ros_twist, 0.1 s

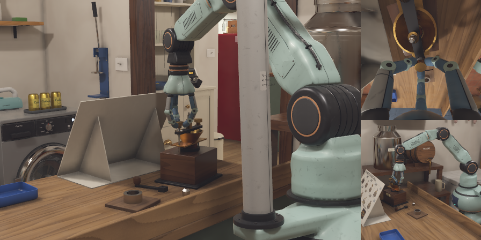R 579 34 195, 1 -1 -100, -99 16 -1, 19, tips 0 -19 145, 15 9 146, -15 9 146. Base. Camera -760 713 457, 88 -45 -17, -45 -89 -1

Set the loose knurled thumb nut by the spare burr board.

twist: {linear: {x: 0.000, y: -0.005, z: 0.003}, angular: {x: 0.00, y: 0.00, z: 0.00}}
gripper: {position: 0.004}
thumb: {thumb_x: 0.000, thumb_y: 0.000, thumb_z: 0.000}
index: {index_x: 0.000, index_y: 0.000, index_z: 0.000}
middle: {middle_x: 0.000, middle_y: 0.000, middle_z: 0.000}
cmd_vel: {linear: {x: 0.000, y: 0.000}, angular: {z: 0.00}}
